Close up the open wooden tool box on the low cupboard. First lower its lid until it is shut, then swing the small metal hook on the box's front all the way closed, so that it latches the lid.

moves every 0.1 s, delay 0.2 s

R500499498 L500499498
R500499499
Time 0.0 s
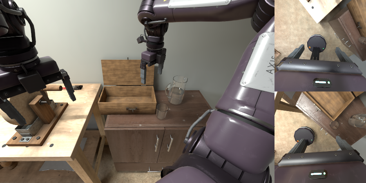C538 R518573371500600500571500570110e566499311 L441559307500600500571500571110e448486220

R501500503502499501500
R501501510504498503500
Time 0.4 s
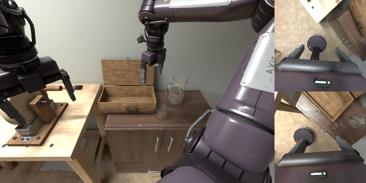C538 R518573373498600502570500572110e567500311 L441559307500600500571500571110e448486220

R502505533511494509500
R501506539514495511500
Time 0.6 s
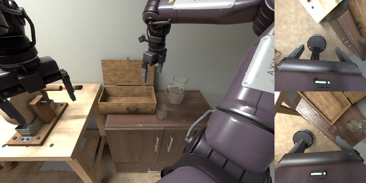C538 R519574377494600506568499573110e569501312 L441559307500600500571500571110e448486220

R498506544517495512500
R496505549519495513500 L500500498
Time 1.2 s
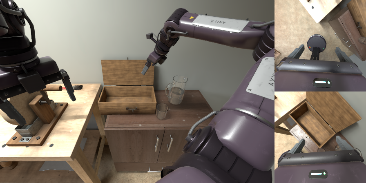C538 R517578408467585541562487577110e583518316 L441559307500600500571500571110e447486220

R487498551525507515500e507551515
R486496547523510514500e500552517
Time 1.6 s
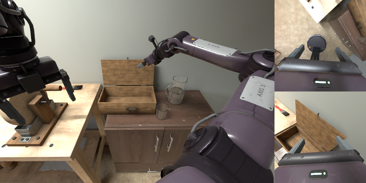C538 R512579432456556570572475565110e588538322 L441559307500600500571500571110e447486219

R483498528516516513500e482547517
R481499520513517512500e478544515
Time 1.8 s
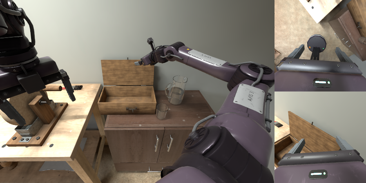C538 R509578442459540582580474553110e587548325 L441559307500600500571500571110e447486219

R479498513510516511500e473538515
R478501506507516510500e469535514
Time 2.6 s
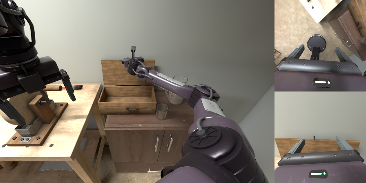C538 R490580449494516599600495507110e563578337 L441558307500600500571500571110e448486219

R489501492499504503500
R494499495499502502500
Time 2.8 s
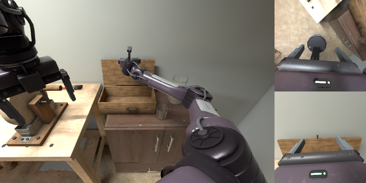C538 R486581447498516599600498502110e559580338 L441558307500600500571500571110e448486219

R498499497
hold
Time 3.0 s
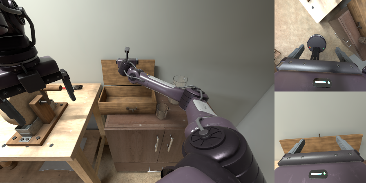C538 R485581447500517598600500500110e557580339 L441558307500600500571500571110e448486219

hold
hold
hold
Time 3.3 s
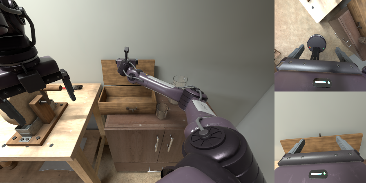C538 R484581447500517598600500500110e557580339 L441558307500600500571500571110e448486219

hold
R500498497
R500497496
hold
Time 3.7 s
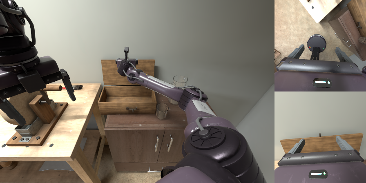C538 R484581446500517598600500500110e557580339 L441558307500600500571500571110e448486219

hold
hold
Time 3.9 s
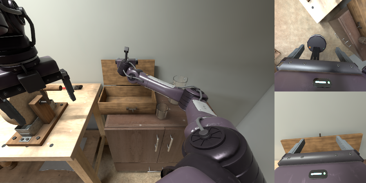C538 R484581446500517598600500500110e557580339 L441558307500600500571500571110e448486219

R500500505500501500460
R500501512500501500460
R499503520500500500460
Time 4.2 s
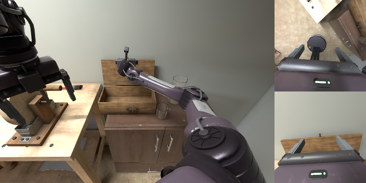C538 R484581446500517598600500500110e557580339 L441558307500600500571500571110e448486219

R499505525
R500504524
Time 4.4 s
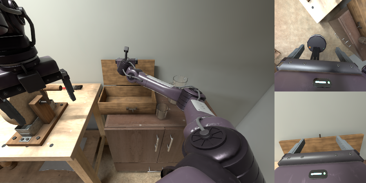C538 R484581451501518598600500499110e553581340 L441558307500600500571500571110e448486219

R500503519501500500460
R500501513501500500460
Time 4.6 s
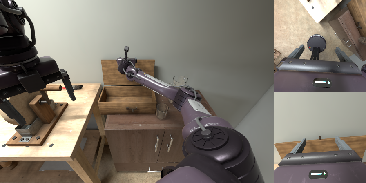C538 R484583457501518598600500499087e549581340 L441558307500600500571500571110e448486219

R500499507500500500460
hold
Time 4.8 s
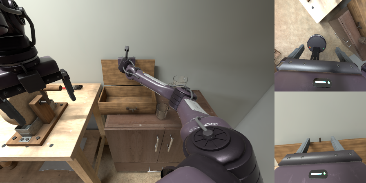C538 R484584461501517599600500499058e546581341 L441558307500600500571500571110e448486219

R501499499
hold
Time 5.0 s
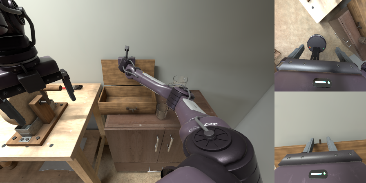C538 R484584462501517598600500499037e545580341 L441558307500600500571500571110e448486219

hold
hold
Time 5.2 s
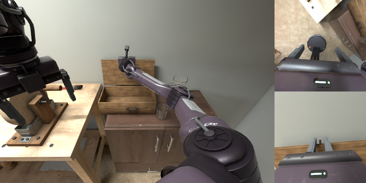C538 R484584463501517598600500499025e545580341 L441558307500600500571500571110e448486219

R500498498500500500474
hold
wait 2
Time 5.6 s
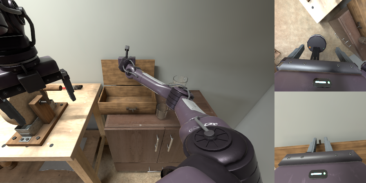C538 R484584463501518598600500499025e545580341 L441558307500600500571500571110e448486219

hold
hold
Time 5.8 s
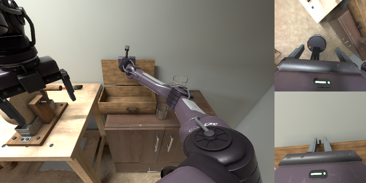C538 R484584463501518598600500499007e544580341 L441558307500600500571500571110e448486219

R501498495
R501497490
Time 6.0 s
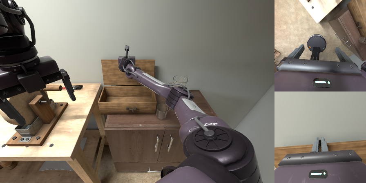C538 R484584463501518598600500499006e545580341 L441558307500600500571500571110e448486219

R501495482499500500500
R501494474
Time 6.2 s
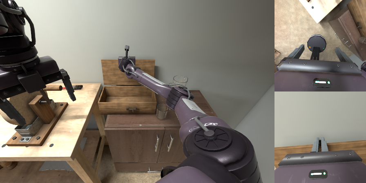C538 R484584462501517598600500499006e546581341 L441558307500600500571500571110e448486219

R501495466498500500500
R501496460498500500500
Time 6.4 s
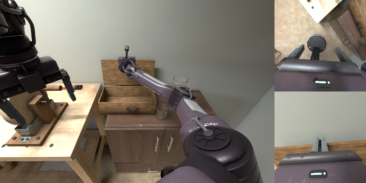C538 R484583458501518598600500499007e550581340 L442558307500600500571500571110e448486219

R501500457497500500500
R500503457497500500500
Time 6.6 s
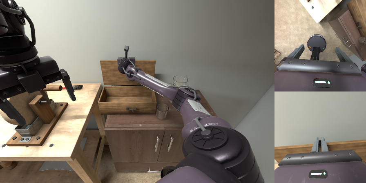C538 R484582452501519598600500499007e553581339 L442558307500600500571500571110e448486219

R500507458498500500500e518498494
R500510459498500500500e516497495
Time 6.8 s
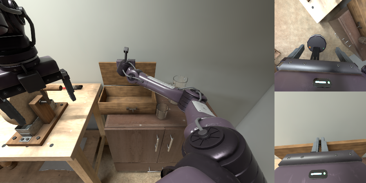C538 R484582440501521598600500499007e560582337 L441558307500600500571500571110e448486219

R500514459497501500500e513497495
R500517461497500500500
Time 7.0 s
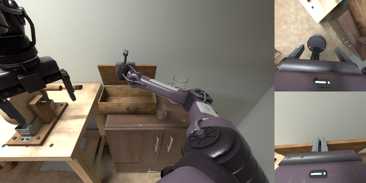C538 R484584431500522598600500500007e565581336 L441559307500600500571500571110e448486219

R500520463497500500500
R500523465497500500500
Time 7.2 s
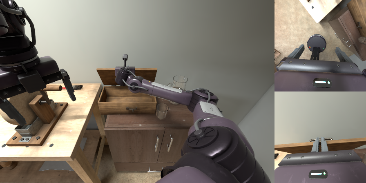C538 R484587425501524597600500499007e566580335 L441559307500600500571500571110e448486219

R499526467497500500500
R498529469
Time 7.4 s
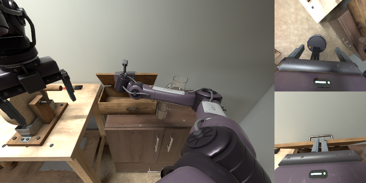C538 R484593415500526597600500499006e570577334 L441559307500600500571500571110e448486219

R498532471498501500500
R498533475497500500500
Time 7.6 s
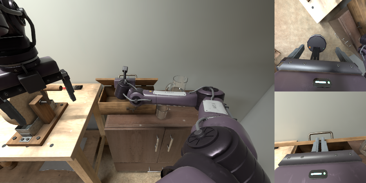C538 R484600408500528596600500500007e570573336 L441559307500600500571500571110e448486219

R498537477
R498538481498500500500
